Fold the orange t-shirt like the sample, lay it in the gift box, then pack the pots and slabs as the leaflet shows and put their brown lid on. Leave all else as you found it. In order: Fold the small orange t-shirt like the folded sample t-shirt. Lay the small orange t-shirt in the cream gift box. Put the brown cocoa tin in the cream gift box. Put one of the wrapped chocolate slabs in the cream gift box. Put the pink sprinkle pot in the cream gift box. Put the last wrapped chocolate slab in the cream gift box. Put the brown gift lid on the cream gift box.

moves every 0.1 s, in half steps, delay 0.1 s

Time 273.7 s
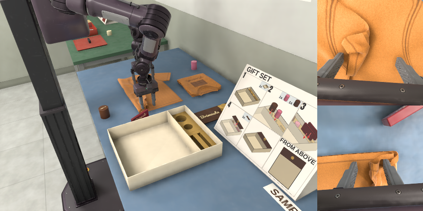C532 R467674521500600500408500462050e486557467 L459674590500600500593500538094e424553633

hold
R498498501500500500495 L498500501500500500490
hold
hold
hold
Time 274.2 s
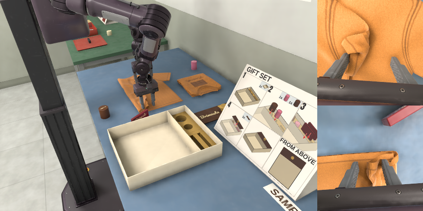C532 R467674522500600500408500462045e487557467 L459674591500600500593500538082e424553633

R498498499500500500494 L498498499500500500489
hold
hold
R500500500
R500500500500500500495 L498498501500500500490
hold
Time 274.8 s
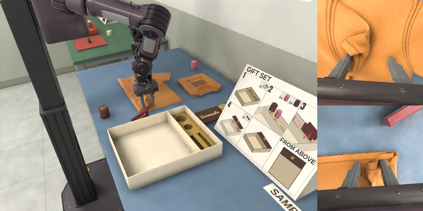C532 R467674521500600500408500462034e487557467 L459674590500600500593500538064e424553633

hold
hold
R498498499499500498494 L498500499500500500490
hold
R498500501500500500500
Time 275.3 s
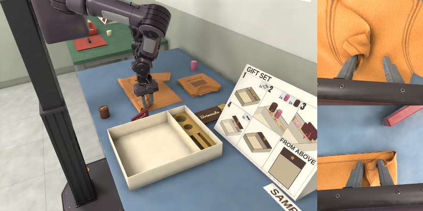C532 R467674521500600500408500462028e487557467 L459674590500600500593500538051e424553633

R498500501 L500498500
R498498501500500500495 L500498500499500498490
hold
hold
hold
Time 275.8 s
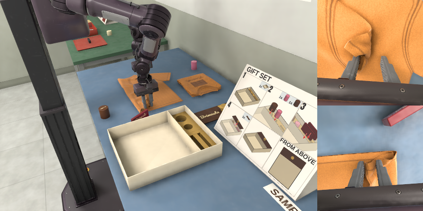C532 R467674522500600500408500462023e487557467 L459674590501600499593500538041e424553633

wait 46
R498500499500500500493 L498498501500500500489
hold
hold
R498498501500500500504 L498500499
hold
hold
R498498501500500500495 L498498501500500500490
hold
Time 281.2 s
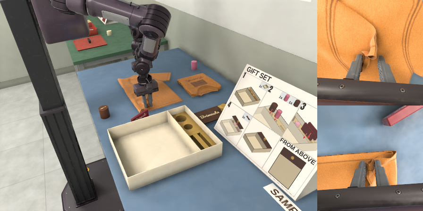C532 R467674522500600499408500462017e487557467 L459674590501600499593500538030e424553633

hold
hold
hold
hold
R498500499500500500497 L498498499500500500490
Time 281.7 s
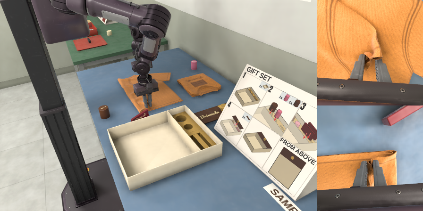C532 R467674522500600499408499462011e487557467 L459674590500600499593500538020e424553633

R498500499500500500497
hold
hold
hold
L498500501
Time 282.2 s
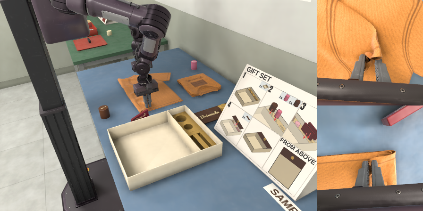C532 R467674522499600499408499462006e487557467 L459674590500600499593500538012e424553633

hold
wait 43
R500498500500500500495 L498498499500500500495
L498498499500500500495
L498498501500500500495
hold
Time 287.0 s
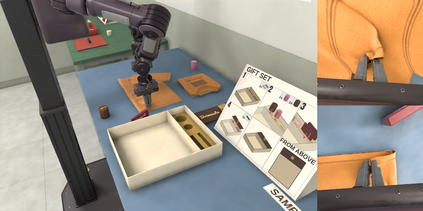C532 R467674522499600499408499462002e487557467 L459674590500600499593500538004e424553633

hold
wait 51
R496496499 L498494499
R495494497 L495486497
R495490497 L493478496
R493488496501500498500 L488472495502498499500
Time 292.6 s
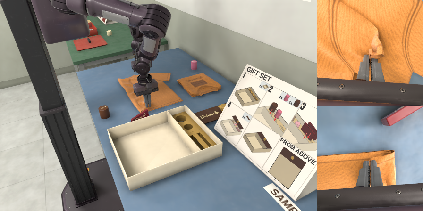C532 R467674521499600499408499462002e487556467 L458673590500600499593500537003e424552634

R493486496 L483468492
R490486494 L481466493
R490488494 L479468491e500480506
R488488495 L479470491
R488488495 L476472490
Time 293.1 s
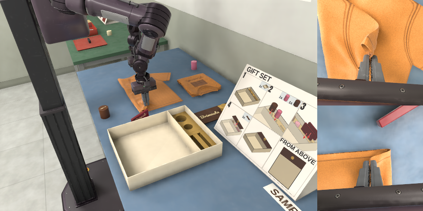C532 R465670520500600500408501462002e487555465 L454665588500600500592500538003e423548637

R488490495 L474474489
R486490496 L470474488
R486490494 L468474488
R486492494 L467476486
R486494494 L467478484
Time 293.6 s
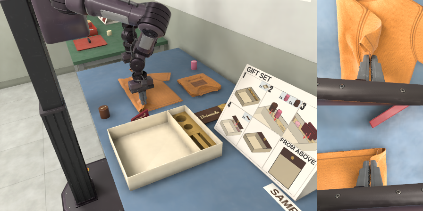C532 R462668519500600500408500462002e487554463 L447657586500600500592500538003e420544640

R483494492 L467480486
R483494492 L467482486
R483494492 L465484485e501490502
R481494491 L460486484
R476494488 L457486481
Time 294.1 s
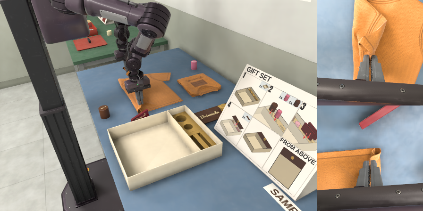C532 R458666517500600500408500462002e486554462 L438652582500600500592500538003e419542641

R474496489 L453486482
R474496489 L455486481
R474496489 L460488482
R481498491 L469492486
R486498494e503498503 L478496489
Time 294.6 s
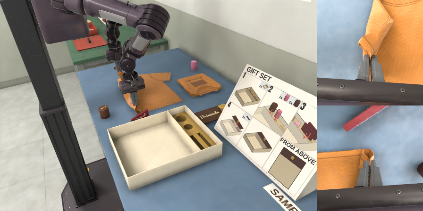C532 R452665514501600500408501462002e485555460 L427649577500600500592500538003e419543641

R493500496497502505500 L489498497498500507500
R498500501495502512500 L500502500497500511500
R501502502496500514500 L509506504495500512500
R504502501495498512500 L512508507493500512500
R505504503495500512500 L517510510493500512500
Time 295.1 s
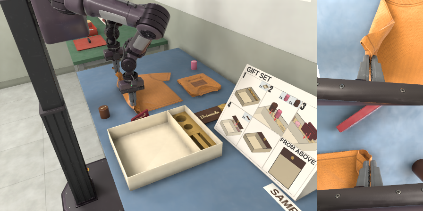C532 R451666514493600497408492462002e486555461 L426649576493600497592508538003e418544642

R505504505494500514500 L522514511494500514500
R507504502494500514500 L524516510496500514500e512496492
R509504502496500514500 L524516510495500512500
R507506502496500514500 L521516509495500512500
R505506503493500512500 L519518509495500512500
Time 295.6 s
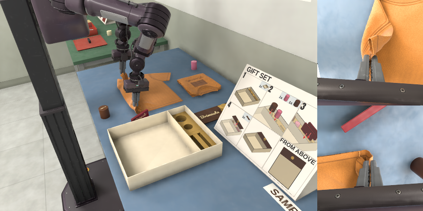C532 R453667514481598493409480463002e486555463 L432653579481598493590520538003e420544640

R503504503493500512500 L519520509495500512500
R503506503496500514500 L517520508494500514500
R505506503496500514500 L517522508494500514500
R507506502495500512500 L519526507495500512500
R505508503495500512500 L517530508495500512500
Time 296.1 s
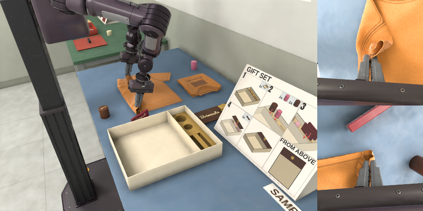C532 R455669515469594488413467464002e487556468 L437659581469594487587534536003e423547636

R502508501495500512500 L515530508495500512500
R504506501495500512500 L512528507496500509500
R505506503494500510500 L512524505496500509500
R502504501496500507500 L509518504498500507500
R500502500499500504500 L507514502499500504500
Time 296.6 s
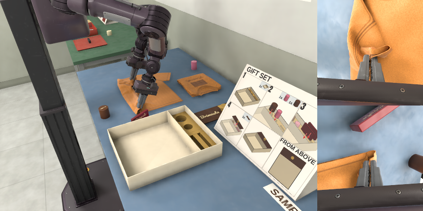C532 R457671516459590483417456466002e487559473 L442667583459590483583544534003e428553629

R498502501
L498500501
hold
hold
L498500501498500501500
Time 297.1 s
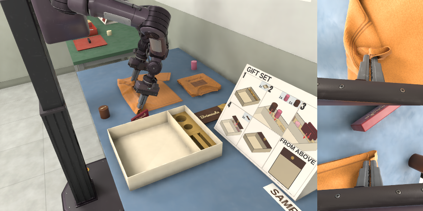C532 R457672516457589483418454467002e487559474 L443669584457589483582546534003e429555627

hold
R498496499 L498494499499500498500
R498494499501500498500 L495484497501500496500
R496492499502500493500 L493474498502500493500
R493490498505500488500 L488464495504500491500
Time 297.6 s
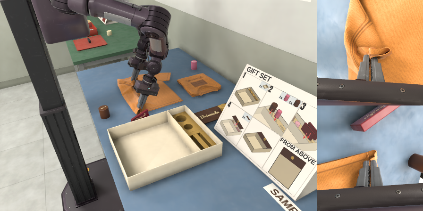C532 R457671516458589483417455466002e487559473 L443667584458589482582545534003e428554629

R493488496506500484500 L483456492505500488500
R493486496507500481500e503482481 L478454489505500488500e485466527
R493488496507500481500 L476456488506500486500
R491488496507500481500 L473462487506500486500
R488490495508500483500 L467466486504500486500
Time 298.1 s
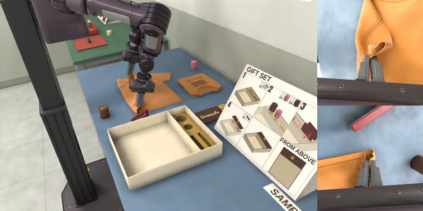C532 R455668515472595488412469464002e487555467 L439656582469594487587534536003e423546637

R490490494506500484500 L460468484506502486500
R488490495506500484500 L455472479506500486500
R488490493506498486500 L450478479506500486500
R485494492506500486500 L448484477504500486500
R483498492506500486500 L450492477505500488500e501502502
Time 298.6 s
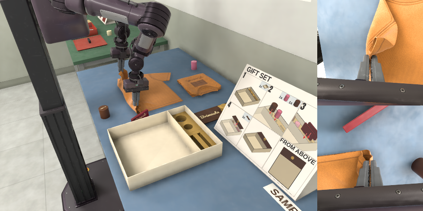C532 R453666514486599494409485462002e486554462 L428648577482598492591520537003e418543642

R481498493504500486500 L450500477505500488500e508510492
R483500492505500488500 L448506477504500491500e506520490
R481502491505500488500 L448512477504500493500e509526489
R479502491505500488500 L448516477504500491500e510532483
R481500493505500488500e489516484 L450518479504500491500e511534480
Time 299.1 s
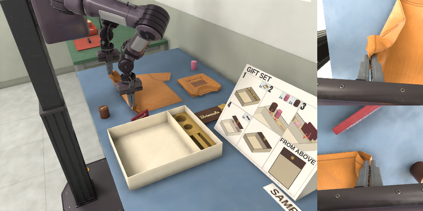C532 R448666512499600499407498462002e485556459 L414649571492600496592509538003e420547640

R483502492504500491500e486520479 L455522479502500493500
R483504492504500493500e487514485 L460528482501500496500e494544487
R486506494502500493500e494512493 L463536486501500498500e477556492
R486510496503500495500e493512496 L468540488501500498500e470558496
R487510497e492514492 L472540489501500496500e465550500
